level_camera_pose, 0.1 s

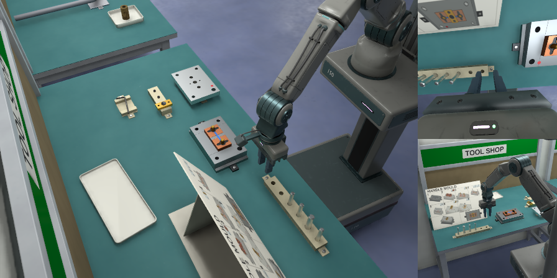R 153 840 644, 0 100 0, -47 0 89, 26. Base. Camera 943, -1 75 66, 100 1 0
R538710411500600500453500589026 B500500500

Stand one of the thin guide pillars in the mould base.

R547710401500600500453500588026
